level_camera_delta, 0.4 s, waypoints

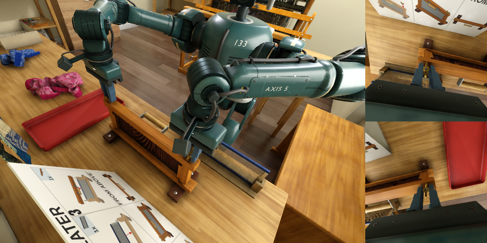R -204 352 439, -1 100 1, -78 -1 63, 15. L 53 353 234, 0 100 -1, -79 0 62, 16. Base. Camera 537, 7 71 70, 100 -9 0

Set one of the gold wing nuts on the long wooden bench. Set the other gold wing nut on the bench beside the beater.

R500495500500500500485 L500495500500500500484 B500500500
